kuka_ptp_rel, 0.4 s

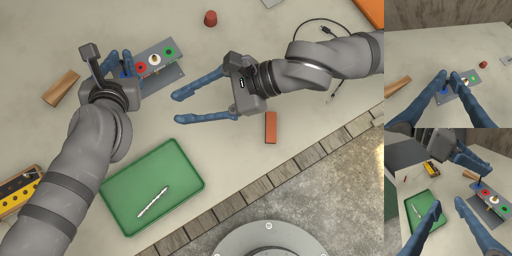R joints 51 50 -62 121 -137 48 -2, 547 -52 170, 50 69 -53, 82 -57 4, 30. L joints 94 25 -111 89 -133 31 45, 705 -29 174, 59 -52 -61, -64 -76 3, 7. Camera 352 106 897, 20 -19 -96, -68 -73 0

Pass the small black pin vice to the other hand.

L: PTP_REL {A1 -0.70, A2 -0.03, A3 0.20, A4 -0.22, A5 -0.74, A6 -0.07, A7 0.22}
L: GRIP(0.0)
